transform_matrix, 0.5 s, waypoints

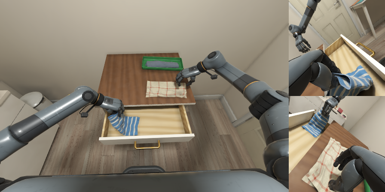R 626 -273 872, 2 4 -100, 14 99 4, 36, tips 17 20 123, 26 73 124, 6 73 124, -15 73 121. L 434 134 844, 0 -13 -99, -1 99 -13, 0, tips 14 -38 124, 24 -49 124, 6 -50 126, -13 -48 121. Base. Head -2 54. Camera 123 -2 1441, 59 -2 -81, -3 -100 0
right matrix: -0.990 0.137 0.021 0.626 0.138 0.990 0.041 -0.273 -0.015 0.043 -0.999 0.872; gripper: 0.036; thumb: 0.017 0.020 0.123; index: 0.026 0.073 0.124; middle: 0.006 0.073 0.124; ring: -0.015 0.073 0.121
left matrix: -1.000 -0.013 -0.003 0.434 -0.013 0.991 -0.131 0.134 0.004 -0.131 -0.991 0.844; gripper: 0.000; thumb: 0.014 -0.038 0.124; index: 0.024 -0.049 0.124; middle: 0.006 -0.050 0.126; ring: -0.013 -0.048 0.121
base: 0.000 0.000 0.000
head: -0.029 0.942

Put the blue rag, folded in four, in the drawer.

right gripper: 0.035
left matrix: -1.000 -0.005 -0.002 0.432 -0.005 0.996 -0.092 0.196 0.003 -0.092 -0.996 0.804; thumb: 0.019 -0.059 0.116; index: 0.023 -0.037 0.119; middle: 0.006 -0.041 0.121; ring: -0.012 -0.048 0.121
base: 0.000 0.000 0.001
head: -0.031 0.943
